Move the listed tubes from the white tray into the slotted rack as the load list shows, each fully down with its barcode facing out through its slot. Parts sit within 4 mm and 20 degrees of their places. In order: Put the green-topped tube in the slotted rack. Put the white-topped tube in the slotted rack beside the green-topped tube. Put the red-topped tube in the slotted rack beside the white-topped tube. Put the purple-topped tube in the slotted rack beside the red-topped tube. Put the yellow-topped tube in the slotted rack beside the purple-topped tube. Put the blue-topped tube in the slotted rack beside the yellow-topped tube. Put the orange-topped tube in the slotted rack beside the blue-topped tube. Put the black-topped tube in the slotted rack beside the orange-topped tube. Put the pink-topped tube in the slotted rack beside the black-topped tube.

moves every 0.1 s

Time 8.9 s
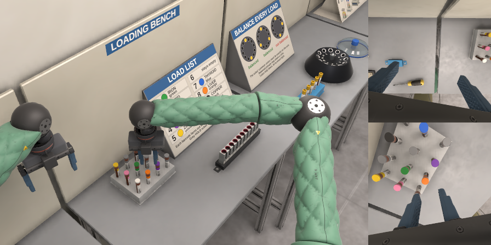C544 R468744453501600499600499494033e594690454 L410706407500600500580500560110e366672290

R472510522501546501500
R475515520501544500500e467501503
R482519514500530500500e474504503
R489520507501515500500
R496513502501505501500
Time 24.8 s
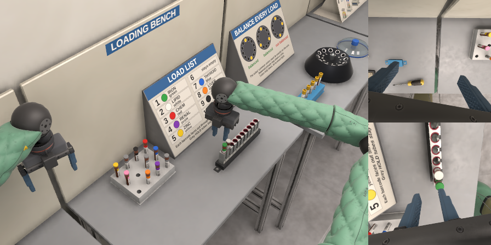C544 R529748486500600500587500451032e647705440 L410706407500600500580500560110e365672290

R437495486500456500500e447482524
R437498488500454500500e442486524
R436498490500453501500e441489522
R435498493500452501500e437491521
R436498497500453500500e435493519
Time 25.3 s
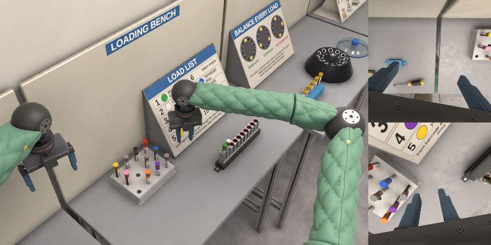C544 R496747481500600500595500531032e619698450 L410706407500600500580500560110e366672290

R440498504500456500500e436497516
R443499512501458501500e437501514
R448503518501467501500e441504511
R453507521501477501500e442505509
R465513517500488500500e454510507
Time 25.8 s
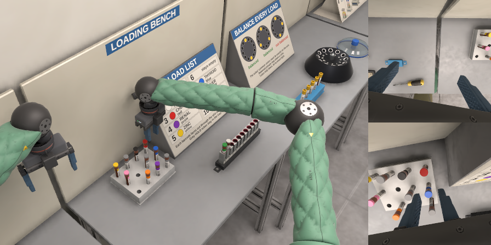C544 R470748487500600500560500580032e591697456 L410706407500600500580500560110e366672290

R480516510e470512505
R492512504
R499505501501500501500
R500499499
hold
